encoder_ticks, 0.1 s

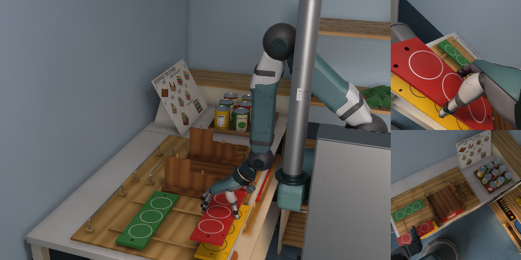R joints -92 40 141 -38 3, 27 393 109, -3 0 -100, 0 100 0, 93, tips 13 -7 124, 21 101 125, 5 101 126. Torso joints 805. Base. Camera -1204 61 969, 86 29 -41, 33 -95 1
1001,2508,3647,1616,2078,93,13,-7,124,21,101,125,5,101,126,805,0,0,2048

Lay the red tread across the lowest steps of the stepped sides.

1003,2507,3648,1617,2077,79,14,20,128,21,84,128,4,92,126,805,25,0,2049
